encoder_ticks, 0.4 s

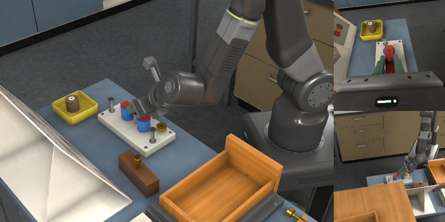R joints -8 34 124 -94 43 -29, 494 -87 933, 41 -63 -66, -84 -54 0, 23. Torso joints 443. Camera 586 826 1641, -15 -77 -62, -98 18 1
1957,2433,3462,977,2538,1713,23,443

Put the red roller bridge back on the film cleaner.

1957,2433,3462,977,2538,1713,34,443
